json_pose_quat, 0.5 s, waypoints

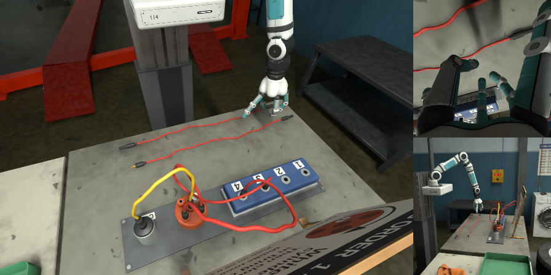R 447 314 110, 8 10 -99, 94 33 11, 32, tips 0 -24 147, 112 -37 129, 14 19 147, -14 19 147, -113 -37 129. Base. Camera 930 -163 637, -61 26 -75, 36 93 2
{"arm": {"position": [0.447, 0.314, 0.110], "rotation": [0.006, 0.576, 0.815, 0.063], "gripper": 0.032, "thumb": [0.000, -0.024, 0.147], "index": [0.112, -0.037, 0.129], "middle": [0.014, 0.019, 0.147], "ring": [-0.014, 0.019, 0.147], "little": [-0.113, -0.037, 0.129]}, "base": [0.000, 0.000, 0.000]}

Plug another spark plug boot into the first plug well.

{"arm": {"position": [0.437, 0.420, 0.077], "rotation": [-0.035, 0.686, 0.725, 0.039], "thumb": [0.000, -0.024, 0.146], "index": [0.113, -0.037, 0.129], "middle": [0.015, 0.020, 0.147]}}
